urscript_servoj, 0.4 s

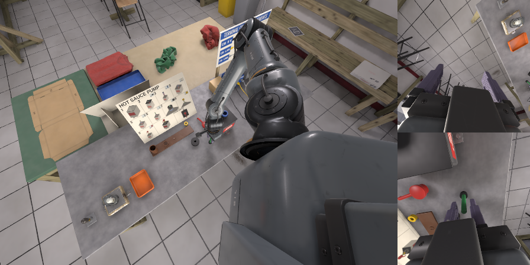R joints 55 84 -122 122 -28 -32 -117, 157 -399 898, 0 0 -100, -71 70 0, 30. L joints -29 130 30 117 -69 28 142, 423 358 1284, 0 0 -100, 0 -100 0, 94. Torso joints 768. Base. Head -79 66. Camera 171 -59 1718, 8 -40 -91, -98 -19 0
servoj([0.9597, 1.4690, -2.1269, 2.1212, -0.4840, -0.5595, -2.0362]) # right
rq_move(173) # right
servoj([-0.4982, 2.2639, 0.5220, 2.0374, -1.1988, 0.4853, 2.4799]) # left
rq_move(0) # left
set_torso([0.768])
set_base([0.000, 0.000, 0.0000])
set_head([-1.3813, 1.1474])

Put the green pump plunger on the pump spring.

rq_move(254) # right
